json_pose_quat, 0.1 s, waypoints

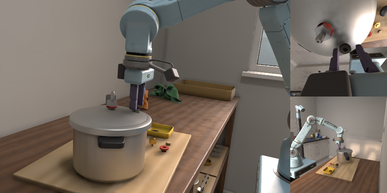R 492 299 182, 1 0 -100, 11 -99 0, 40. Camera 220 852 335, 40 -89 -21, -90 -42 8
{"arm": {"position": [0.492, 0.299, 0.182], "rotation": [0.001, -0.998, -0.057, -0.005], "gripper": 0.040}}

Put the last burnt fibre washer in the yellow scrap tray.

{"arm": {"position": [0.492, 0.300, 0.183], "rotation": [0.002, -0.998, -0.063, -0.005], "gripper": 0.023}}
